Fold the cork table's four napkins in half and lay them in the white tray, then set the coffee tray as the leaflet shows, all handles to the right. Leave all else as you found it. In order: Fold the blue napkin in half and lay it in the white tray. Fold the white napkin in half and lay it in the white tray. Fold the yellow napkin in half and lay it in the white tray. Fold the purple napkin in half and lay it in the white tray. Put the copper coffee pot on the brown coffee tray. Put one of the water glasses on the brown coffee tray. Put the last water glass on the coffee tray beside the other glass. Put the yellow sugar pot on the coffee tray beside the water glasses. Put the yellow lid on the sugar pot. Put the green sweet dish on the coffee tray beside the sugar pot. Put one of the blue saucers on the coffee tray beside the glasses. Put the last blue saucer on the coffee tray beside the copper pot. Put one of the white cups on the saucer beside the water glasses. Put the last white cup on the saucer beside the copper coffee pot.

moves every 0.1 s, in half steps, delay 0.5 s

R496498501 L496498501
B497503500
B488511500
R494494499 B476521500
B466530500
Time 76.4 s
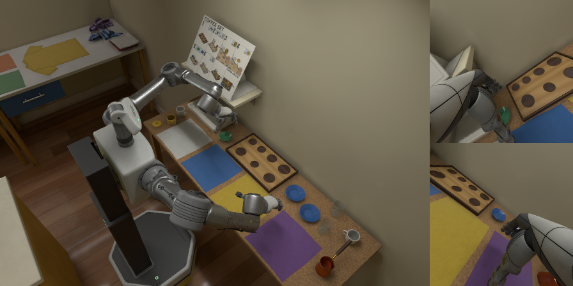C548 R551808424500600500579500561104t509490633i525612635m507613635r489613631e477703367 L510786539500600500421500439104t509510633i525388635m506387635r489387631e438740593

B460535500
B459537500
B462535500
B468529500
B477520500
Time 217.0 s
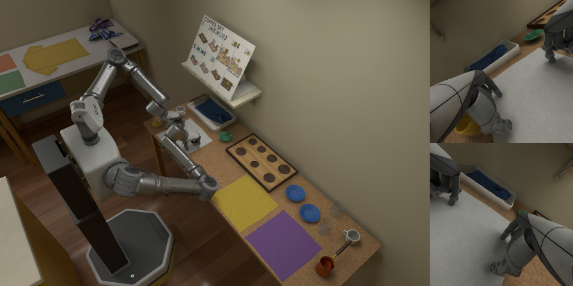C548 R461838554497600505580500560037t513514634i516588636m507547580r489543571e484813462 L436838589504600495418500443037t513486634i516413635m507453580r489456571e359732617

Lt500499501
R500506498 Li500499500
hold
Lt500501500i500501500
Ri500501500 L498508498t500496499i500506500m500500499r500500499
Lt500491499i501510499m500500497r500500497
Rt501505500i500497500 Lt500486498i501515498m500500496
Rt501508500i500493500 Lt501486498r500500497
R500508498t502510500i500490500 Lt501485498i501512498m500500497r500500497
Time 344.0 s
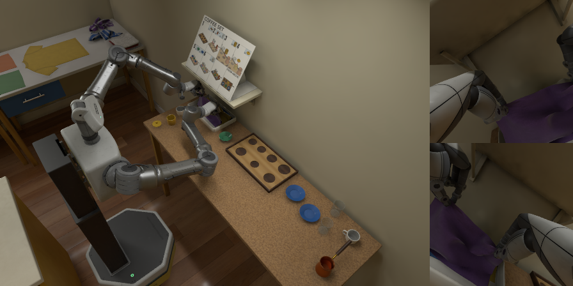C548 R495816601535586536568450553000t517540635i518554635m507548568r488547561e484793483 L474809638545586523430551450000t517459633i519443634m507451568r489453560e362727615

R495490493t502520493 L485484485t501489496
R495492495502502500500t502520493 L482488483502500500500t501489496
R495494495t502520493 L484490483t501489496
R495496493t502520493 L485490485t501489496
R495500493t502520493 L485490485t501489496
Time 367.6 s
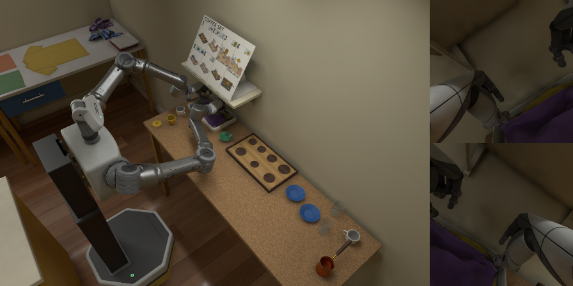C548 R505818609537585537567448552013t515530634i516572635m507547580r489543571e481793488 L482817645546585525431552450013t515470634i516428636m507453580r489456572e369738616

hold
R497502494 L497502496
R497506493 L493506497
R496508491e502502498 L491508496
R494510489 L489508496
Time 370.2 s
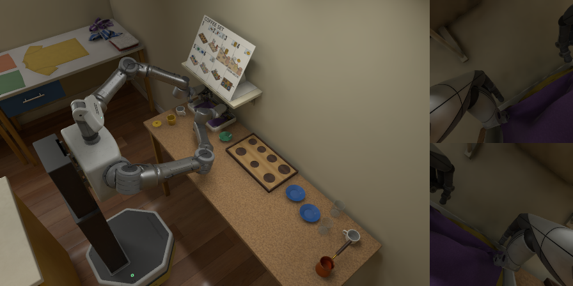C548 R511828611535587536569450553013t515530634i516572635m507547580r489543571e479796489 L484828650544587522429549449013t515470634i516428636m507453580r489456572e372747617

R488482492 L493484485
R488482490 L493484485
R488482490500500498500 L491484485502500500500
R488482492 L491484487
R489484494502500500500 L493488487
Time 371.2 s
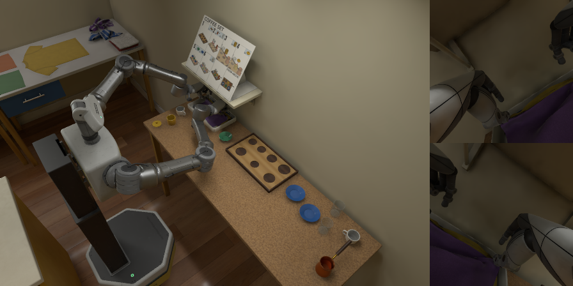C548 R508820610537585537568448553013t515530634i516572635m507547580r489543571e481792489 L483820647545586524430551450013t515470634i516428636m507453580r489456572e367743618

R489492484498500500500t499495500i500504500 L494494491
R474488472496500503500t499492500i500508500 L487492486500500502500
R461482459497500505500t498490500i499510500e515498481 L480488481
R453478448495500505500t498489500i499511500e520490476 L475486476
R448476441493502505500t498489500i500511500 L470486473498500502500
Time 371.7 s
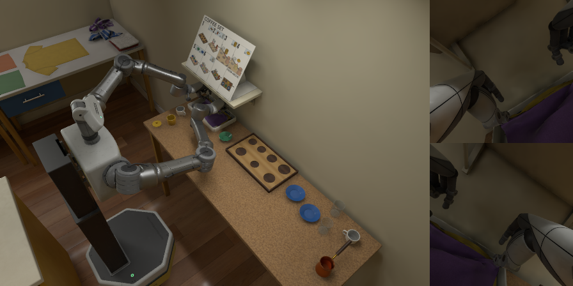C548 R507818610537585537568448552013t515530634i516572635m507547580r489543571e481792489 L482819646546586524430551450013t515470634i516428636m507453580r489456572e366743618

R447474435491502508500t498489500i500511500 L468486474
R457476425491500508500t498490500i500510500 L468486474499498504500
R470474418491498508500e526490454 L470486473
R489478412487492509500e533480441 L470486473498500502500
R505480409485486507500e538476423 L470486473498500502500
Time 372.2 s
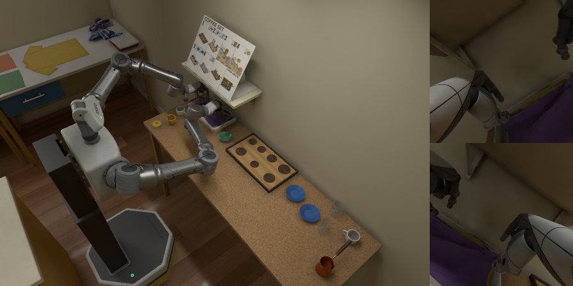C548 R498815601534587535569452554033t513517634i516585635m507547580r489543571e485791484 L477816642545586524430551450013t515470634i516428636m507453580r489456572e362741619

R517482411487482507500e536476412 L468484474499500504500
R526484413487482507500e533472406 L468484474
R532486412489484506500e528470401 L467484476498500502500
R534486414489484506500 L467484478498500502500
R536484413489484506500 L467482478498500502500
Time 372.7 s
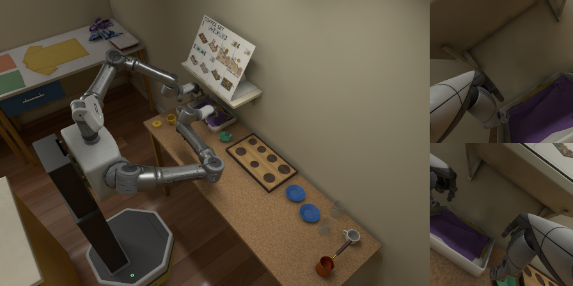C548 R490809580527592529570461560050t511505634i516596635m507547580r489543571e491789471 L469813636543587523429549449013t515470634i516428636m507453580r489456572e355736620

R535486416489486506500 L467484478499500504500
R535486416491486506500 L466482482499498506500e484476493
R535486416491484508500 L466482482497498507500e486472491
R535488416489484506500 L466482482495498507500
R535486416491486506500 L466480484496498509500
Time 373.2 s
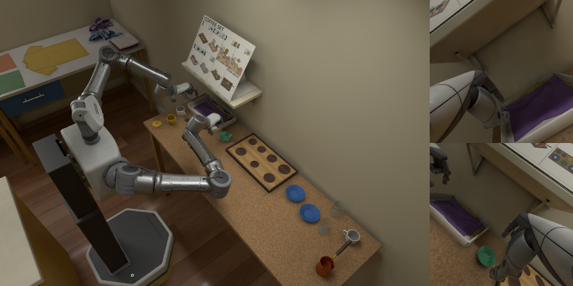C548 R497805557518596523561471574051t511505634i516597635m507547580r489543571e499782445 L460809630541588523428547448013t515470634i516428636m507453580r489456572e348731620

R535488416491486506500e484446416 L465480486494498511500
R533490416491484506500 L465480488494498509500
R533490416493478503500 L464480491496498509500
R533490416494474501500 L464478491496498509500
R535492416494472501500 L464478491494498511500
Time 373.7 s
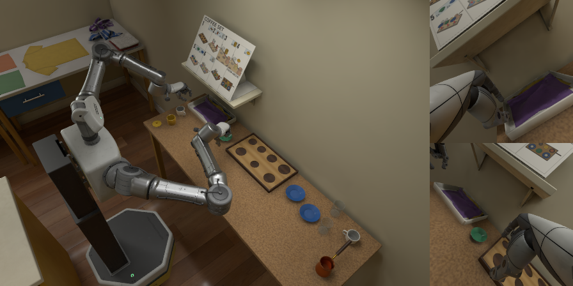C548 R506802534511598516551481584051t511505634i516597635m507547580r489543571e499772419 L451805625536591521427542446013t515470634i516428636m507453580r489456572e341725619

R535492416496472501500 L464480493494498511500
R535492416496472501500 L464480495496498509500
R535494416494472501500 L464480495496498509500e478480490
R533496418494472501500 L462482495494498511500
R533496418494474499500 L463482497494498511500
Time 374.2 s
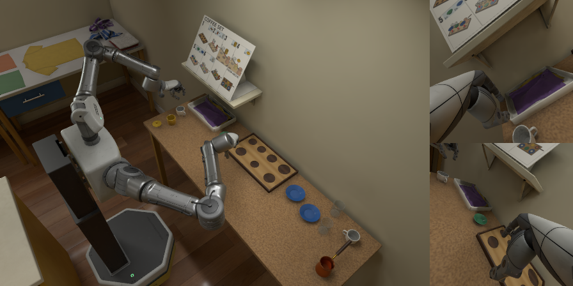C548 R515800511505599511534488593051t511505634i516597635m507547580r489543571e491758395 L441800622528594518425533443013t515470634i516428636m507453580r489456572e333719616

R533494416494474499500 L461484497494498509500
R533494416494472501500 L461484497495496507500
R533496416494472501500 L459484500495496505500
R533496416492472502500 L460486502495496505500
R531496417492472502500 L460488504495496505500
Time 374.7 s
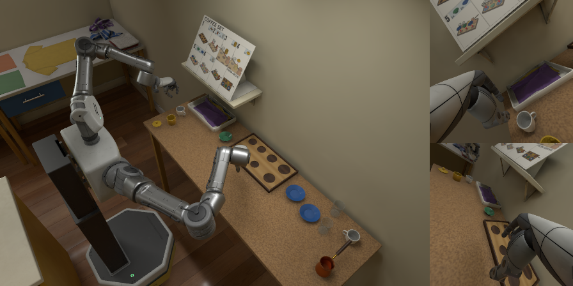C548 R524799488503600509508491599051t511505634i516597635m507547580r489543571e482747382 L431795621518597514423523441013t515470634i516428636m507453580r489456572e325714614

R533498416492472502500 L458488504497494505500
R533496418492472502500e513508514 L458488504497494505500
R531498419492472502500e516508517 L460490504495496507500
R529498427494474501500 L464492505495496507500
R523498439494478501500 L469492506497496505500
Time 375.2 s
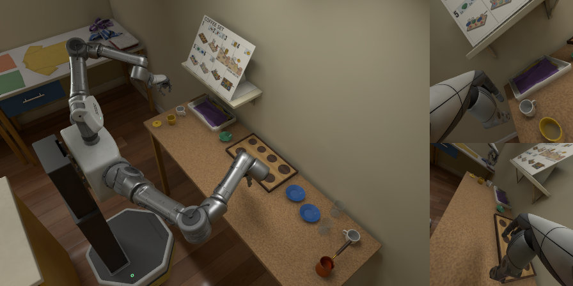C548 R533798465502600506483495598051t511505634i516597635m507547580r489543571e478745377 L421791621513599510424516437013t515470634i516428636m507453580r489456572e314715612

R517500452492484502500 L476492505496498503500
R510500466494490501500 L482494501
R505500483496494501500
L494500501500498500500
hold
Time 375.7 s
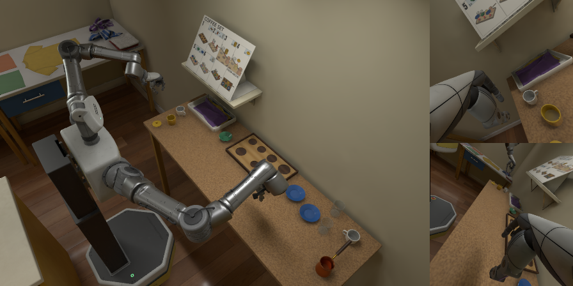C548 R542797444501600503460497591051t511505634i516597635m507547580r489543571e479746379 L410789622507599507426510433013t515470634i516428636m507453580r489456572e304717610

hold
L498498498
hold
R496498501 L496498501
R494498503
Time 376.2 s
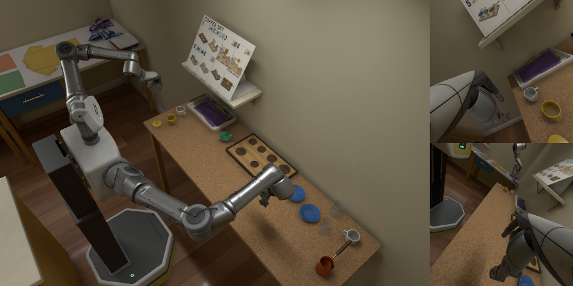C548 R544797438500600501453499588051t511505634i516597635m507547580r489543571e481748381 L408788622507600506427509432013t515470634i516428636m507453580r489456572e301719610

hold
hold
R498498498
hold
Ri501501500m500500501
Rt499496500i503505501m499501512
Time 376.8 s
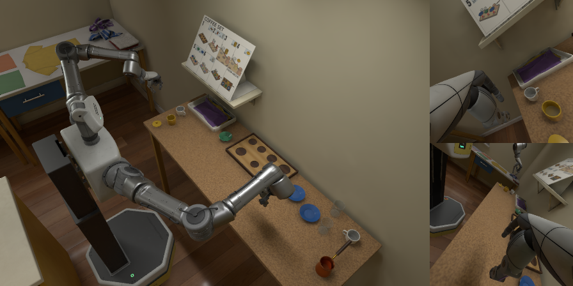C548 R544797438500600500453500588051t511505634i516597635m507547580r489543571e481748381 L408788623506600506427509432013t515470634i516428636m507453580r489456572e301719610

Rt499491500i506509501m498510534
Rt498487499i506509500m499540549
Rt498489499i506509499m501556539
Rm502545517
Rm501525502
Ri501501500m500513500
hold
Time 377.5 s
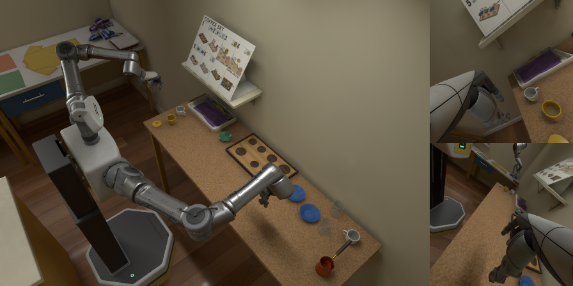C548 R544797438500600500453500588064t510498634i521604636m505552607r489543571e481748381 L407788623506600506427509432013t515470634i516428636m507453580r489456572e301719610

hold
B500498500
B501492500
B502482500
R501502496500500500500 B504471500
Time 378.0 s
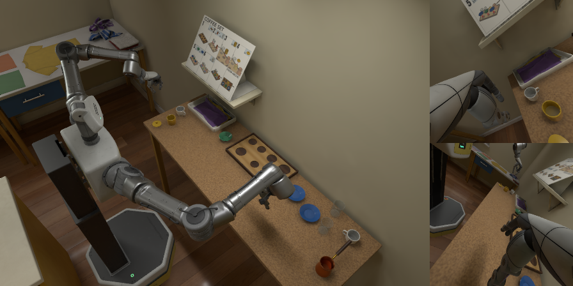C548 R544797438500600500453500588104t509490633i525612635m507611635r489543571e481748381 L408788623506600506427509432013t515470634i516428636m507453580r489456572e301719610

L505496493500500502500 B505462500
B506454499
L499498496 B507446499
B508441500
B508437500
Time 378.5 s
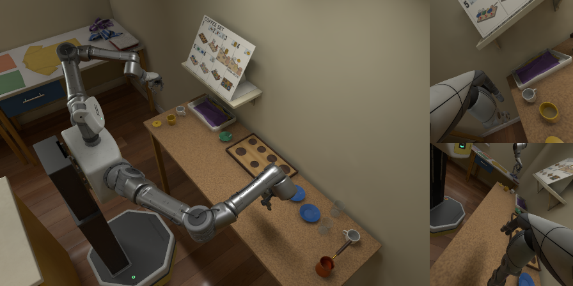C548 R547796435500600500453500588104t509490633i526612635m507613636r489543571e484748378 L410788620507600506427509432013t515470634i516428636m507453580r489456572e303719607

R500498498 B508434499
B508432499
B508433500
B508436500
B508440499
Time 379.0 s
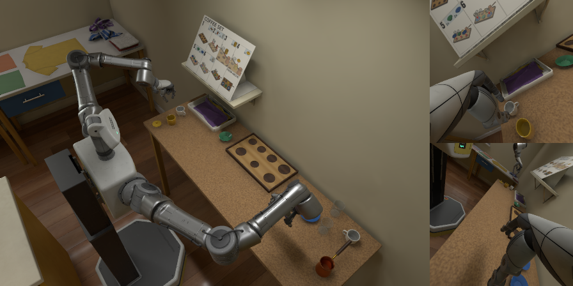C548 R567797415500600500453500589104t509490633i526612635m507613636r489543571e502748359 L431788599506600506427508432013t515470634i516428636m507453580r489456572e322719589

B507445499
B506452500
B505460500
B504469500
B503479500
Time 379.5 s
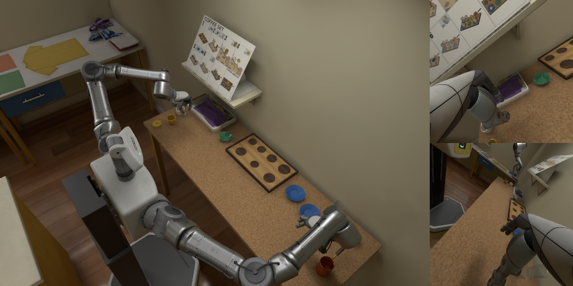C548 R593797388500600500454500589104t509490633i526612635m507613636r489543571e528748334 L457788573506600506427508432013t515470634i516428636m507453580r489456572e348719563

B502489500
hold
hold
hold
hold
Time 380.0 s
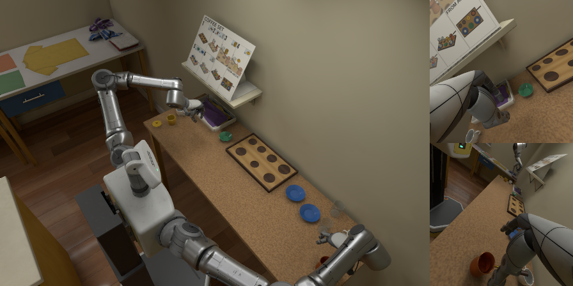C548 R609797372500600500454500589104t509490633i526612635m507613636r489543571e545748316 L473788557506600506427508433013t515470634i516428636m507453580r489456572e365719546

hold
hold
hold
R496498501t500502501
R498506500t501506501i500497501m500496500
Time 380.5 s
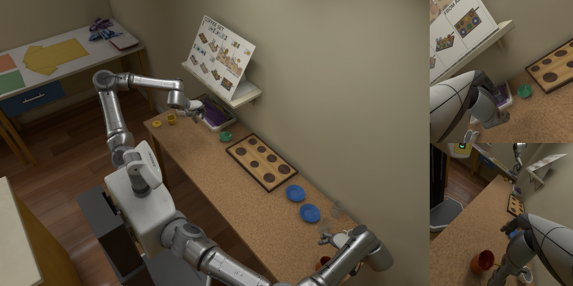C548 R610796372500600500454500589104t509490633i526612635m507613636r489543571e547748314 L474788557506600506427508432013t515470634i516428636m507453580r489456572e367719544

R500518500502498502500t501509501i500493501m500493500
R500532502505496503500t502510500i500491500m500490500
R502544502505496503500t501507500i500491499m500490500
R502548502505496503500i500497499m500496499
R500544502507498503500t500498499i500498500m500496500
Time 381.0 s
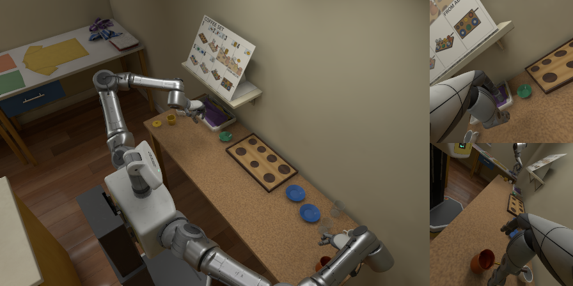C548 R610797372500600500454500589104t509491633i526612635m507612636r489543571e547748314 L474788556506600506427508433013t515470634i516428636m507453580r489456572e367719544

R501532504504498501500t500502500i500498500
R500520500502498500500i500498500m500499500
R498508500t500508500i500497500m500498500r500501498
Rt500501500i500499500m500499500r500501500
Rt500501500i500498500m500498500
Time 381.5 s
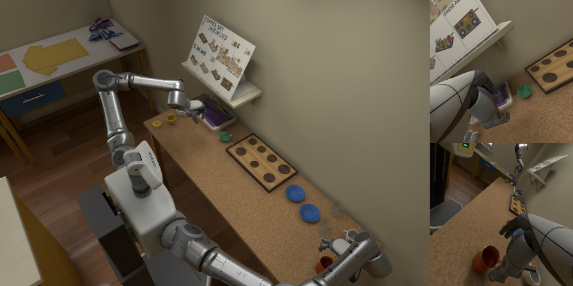C548 R611808372497600504451495587082t511502634i525600635m506600635r489543571e549753316 L474788556506600506427508433013t515470634i516428636m507453580r489456572e367719544

Rt500498500i500501500m501500500r500500501
Ri500501500
Rm500501500
hold
hold
R496504501
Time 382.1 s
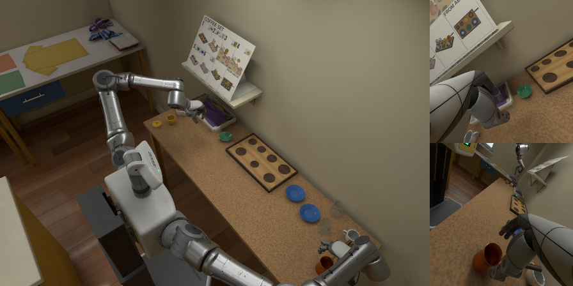C548 R611812373497600506450493586075t511505634i525597635m507597635r489544571e550756317 L474788556506600506427508433013t515470634i516428636m507453580r489456572e367719544

R496510501
R496520503
R496526503
R498528500
R498528500
R496530501
R496528501
R498520500
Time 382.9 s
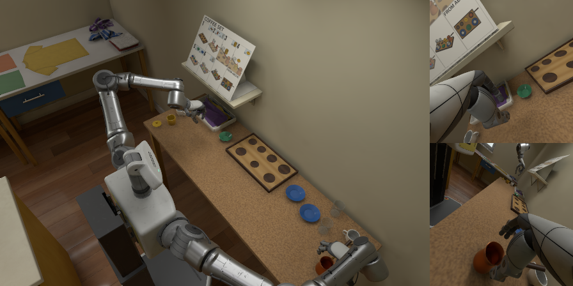C548 R611815373497600506450493586076t511505634i525597635m507598635r489544571e550757317 L474788556506600506427508433013t515470634i516428636m507453580r489456572e367719544

R498510500
R496504499
R496500499
hold
hold
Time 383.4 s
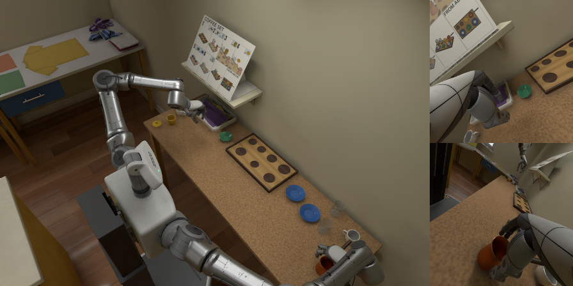C548 R611824373496600506450493586076t511505634i525597635m507598635r489544571e551760317 L474788556506600506427508433013t515470634i516428636m507453580r489456572e367719544

Rt500502500i500497500m500497500
Rt501503500i500495500m500495500
Rt501503500i500495500m500495500
Rt501503500i500495500m500495500
Rt501504500i500495500m500495500
Ri500495500m500495500
Rt501504500i500495500m500495500
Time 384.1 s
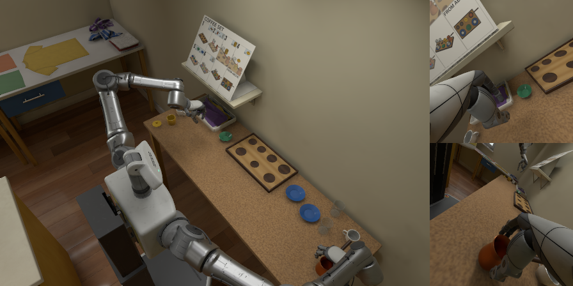C548 R611825373497600506450493586076t511505634i525597635m507597635r489544571e551761317 L474788556506600506427508433013t515470634i516428636m507453580r489456572e367719544

Rt501504500i500495500m500495500
Rt501504500i500495500m500495500
Rt501504500i500495500m500495500
Rt501504500i500495500m501500500
Rt501504500i500495500m500502500
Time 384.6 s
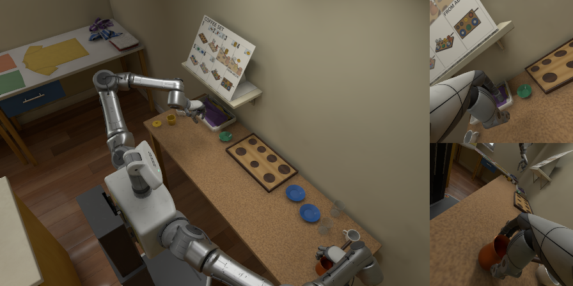C548 R611825373497600506450493586062t512511634i525588635m507588635r489544571e551761317 L474788556506600506427508433013t515470634i516428636m507453580r489456572e367719544

Rt500501500i500499500m500499500
Rt500507499i500497499m500495499r500500499
Rt501513498i499494499m500492498r500500497
Rt501517497i499491498m500491498r500500497
Rt501516497r500500497
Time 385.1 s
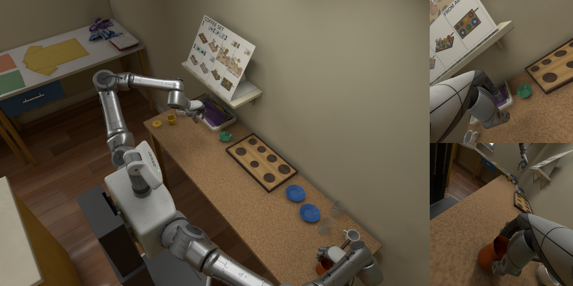C548 R611825373497600506450493586049t513516634i525581636m507582635r489544571e551761317 L474788556506600506427508433013t515470634i516428636m507453580r489456572e367719544

Rt501517497i499490498m499491498r500500497
Rt501517497r500500497
Rt501517497r500500497
Rt501518497r500501497
Rt501518497m500492498r500501497
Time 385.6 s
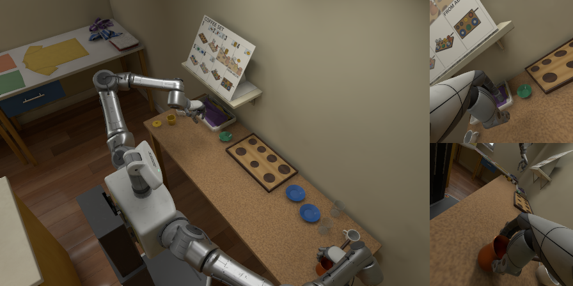C548 R611825373497600506450493586045t513519634i525580635m507580635r489544569e551761317 L474788556506600506427508433013t515470634i516428636m507453580r489456572e367719544

Rt501518497r500501497
R498490500t501518497r500501498
R498478500t501518497e503488506
R496464503t500518497r500501499
R493452507t500517497
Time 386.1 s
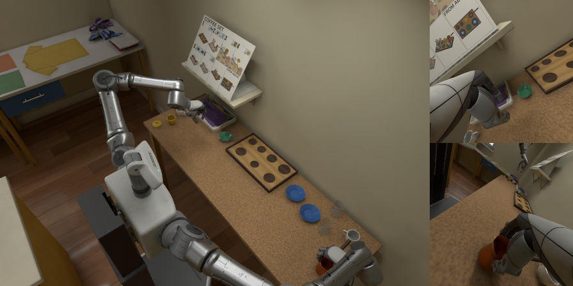C548 R611825373497600506450493586045t513519634i526579635m506580635r489544564e551761317 L474788556506600506427508433013t515470634i516428636m507453580r489456572e367719544

R487454515500506500500t500517497
R484468523502514500500t500518497
R477482531502522500500t500518497
R473490540500526500500t500518497
R470492547500528500500t500518497
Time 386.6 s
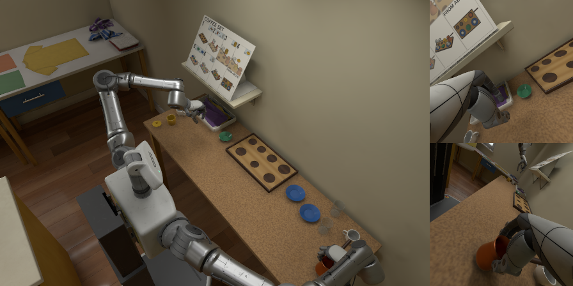C548 R611821373497600506450493586045t513519634i526579635m506580635r489546561e551759317 L474788556506600506427508433013t515470634i516428636m507453580r489456572e367719544

R468494547502528500500t500518497
R468494547502528500500t500518497
R468494547502528500500t500518497
R469494549502528500500t500518497
R469494549502528498500t500518497
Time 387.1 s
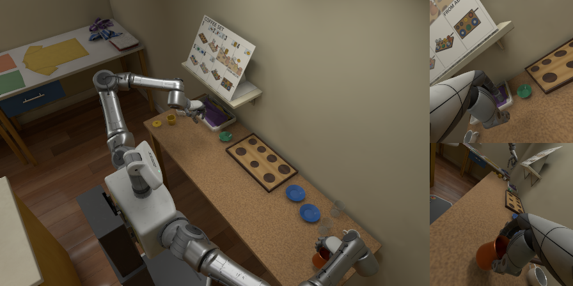C548 R607815381497600506463494593045t513519634i526579635m506580635r489546560e547753313 L474788556506600506427508433013t515470634i516428636m507453580r489456572e367719544

R469496551502526498500t500518497
R470494553502526500500t500518497
R470494557502526500500t500518497
R473496560502524500500t499518497
R477496561502522498500t499518497e518508519
